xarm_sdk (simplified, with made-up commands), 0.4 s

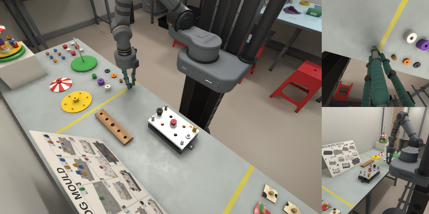R 309 -265 39, 1 0 -100, 91 -42 1, 28. Base. Camera 694 293 657, -48 -41 -78, -67 74 3
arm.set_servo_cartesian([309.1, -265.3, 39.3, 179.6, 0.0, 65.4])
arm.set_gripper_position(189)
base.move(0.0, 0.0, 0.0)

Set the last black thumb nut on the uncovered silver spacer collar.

arm.set_servo_cartesian([314.9, -213.6, 103.0, 179.8, 0.1, 73.3])
arm.set_gripper_position(124)
